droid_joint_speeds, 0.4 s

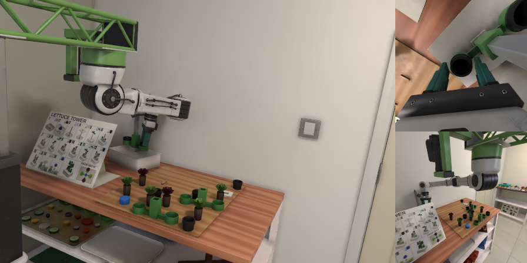R joints 20 81 -91 66 -87 85 -90, 868 190 138, -12 12 -98, 71 71 0, 56. Torso joints 497. Base. Camera -458 -707 570, 89 40 -21, 43 -90 10

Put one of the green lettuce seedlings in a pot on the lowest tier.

[0.02, 0.05, 0.03, 0.03, 0.04, 0.05, 0.03, 0.30, 0.000, 0.000, 0.000, 0.000]
